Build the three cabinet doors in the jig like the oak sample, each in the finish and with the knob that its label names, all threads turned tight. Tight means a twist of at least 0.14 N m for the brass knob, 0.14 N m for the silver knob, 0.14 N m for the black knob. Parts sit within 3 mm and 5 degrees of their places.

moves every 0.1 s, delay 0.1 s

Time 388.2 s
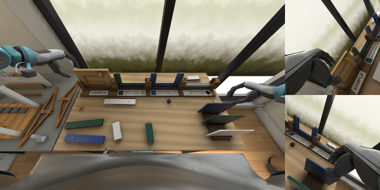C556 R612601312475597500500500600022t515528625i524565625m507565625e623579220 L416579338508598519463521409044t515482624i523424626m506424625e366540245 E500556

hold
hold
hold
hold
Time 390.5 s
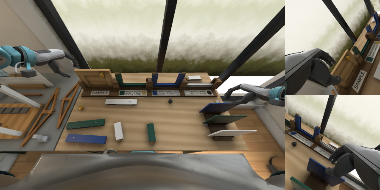C556 R610604312474597500500500600022t515528625i524565625m507565625e622581220 L416579338508598519463521410044t515482624i523424626m506424625e366544245 E500556

Le502515502
Le503521502
Le505524503
Le507529504
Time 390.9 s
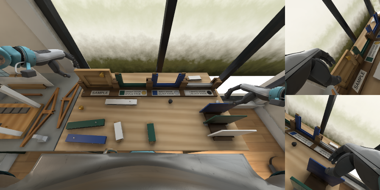C556 R610604312474597500500500600022t515528625i524565625m507565625e622581220 L416579338508598519463521410044t515482624i523424626m506424625e367550246 E500556

Le510533506
Le510528506
hold
hold
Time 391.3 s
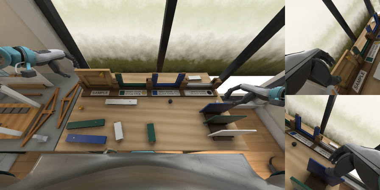C556 R610604312474597500500500600022t515528625i524565625m507565625e622581220 L416579338508598519463521410044t515482624i523424626m506424625e370562248 E500556

hold
R500507500
R500514500
R500521499501501500500
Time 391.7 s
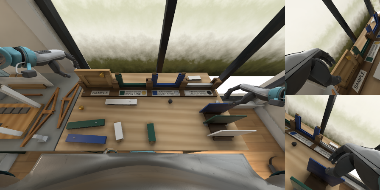C556 R610605312474597500500500600022t515528625i524565625m507565625e621581220 L416579338508598519463520409044t515482624i523424626m506424625e371563248 E500556

R501525499
R500525499
R500522500t500504500i500498500m500497500
R500516500t500506500i500495500m500494500
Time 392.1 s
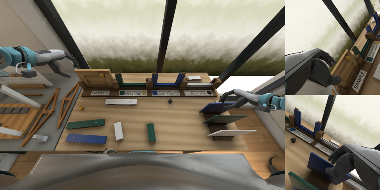C556 R610615312474597501500499600022t515528625i524565625m507565626e618585218 L416579338508598519463520409044t515482624i523424626m506424625e371563248 E500556

R500510500t500506500
R500505500t500506500i500495500m500494500
Rt500505500i500495500m500494500
Rt500505500i500495500m500494500
